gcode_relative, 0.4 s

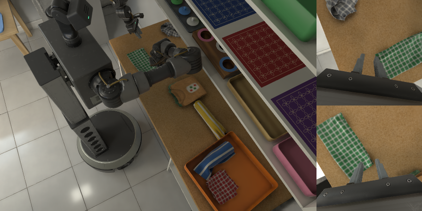R 480 -36 933, 24 28 -93, 91 -40 12, 35. L 514 237 936, 34 -28 -90, -66 -75 -2, 28. Base. Camera -63 -752 2175, 27 35 -90, 82 -57 2

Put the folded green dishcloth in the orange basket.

T1 G91 G1 X-5.2 Y13.8 Z3.1 A-7.0 B0.5 C14.6 S42.9
T2 G91 G1 X11.4 Y16.9 Z6.6 A1.1 B-0.5 C-4.0 S30.9
